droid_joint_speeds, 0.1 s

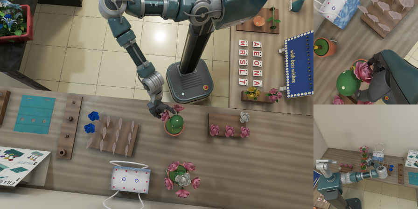R joints 34 110 -60 125 80 -36 139, 401 -390 259, 55 58 -60, 0 -72 -70, 42, tips 15 8 124, 15 86 126, 6 43 75, -10 40 66, -22 39 59. Torso joints 830. Base. Camera 555 -484 1238, -22 6 -97, 28 96 0

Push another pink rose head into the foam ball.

[0.02, 0.21, -0.10, 0.03, 0.21, 0.15, -0.22, 0.56, 0.000, 0.000, 0.000, 0.000, 0.000, 0.000, 0.000, 0.000, 0.000, 0.000, 0.000, 0.000, 0.000, 0.000, 0.000, 0.000, 0.000, 0.000, 0.00]
